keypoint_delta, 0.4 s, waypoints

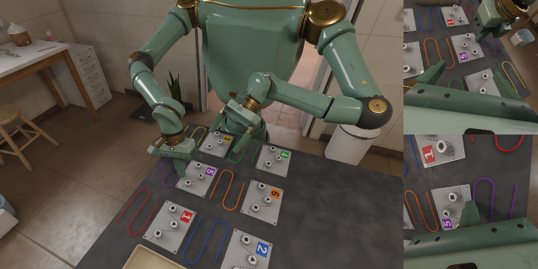R -89 557 428, 9 96 -27, -93 18 34, 0. L 53 487 509, -59 68 -43, -59 0 81, 110. Camera 1374, -3 67 74, 100 4 0

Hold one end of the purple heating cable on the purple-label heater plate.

R498500502500500500500500500 L500499499499500500500501501
